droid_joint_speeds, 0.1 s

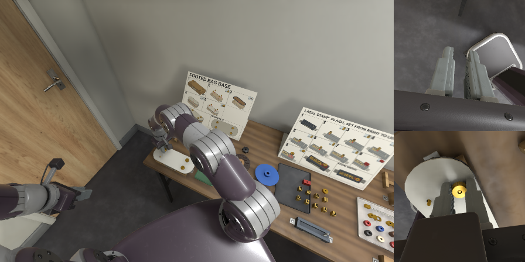R joints -15 67 19 56 -1 38 -9, 542 -62 58, -1 -1 -100, 41 -91 0, 19. L joints 30 -1 23 133 56 27 57, 331 245 294, 30 -26 -92, -67 -74 -1, 18. Torso joints 856. Base. Head -23 53. Camera 11 -28 884, 56 -23 -80, -39 -92 0

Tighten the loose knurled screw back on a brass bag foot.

[0.01, -0.04, 0.05, 0.05, 0.01, -0.10, 2.01, 0.85, -0.01, 0.00, 0.00, 0.00, 0.00, 0.00, 0.01, 0.81, 0.000, 0.000, 0.000, 0.00, 0.00, 0.00]
